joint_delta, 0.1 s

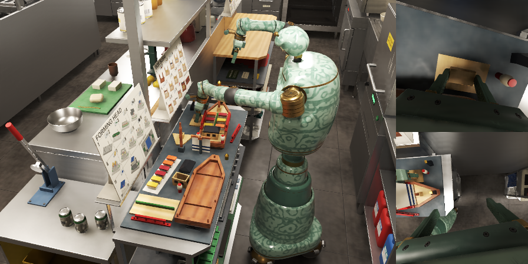R joints 147 77 -126 112 132 -104 55, 428 -401 1178, 25 4 -97, 18 -98 0, 110. L joints 84 -19 -108 31 110 -79 77, 572 -81 916, 20 0 -98, 2 -100 1, 57. Torso joints 381. Base. Camera 76 1694 2081, 22 -79 -57, -97 -26 -2

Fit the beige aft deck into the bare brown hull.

R501500500501500499501500 L526523505558505483537490
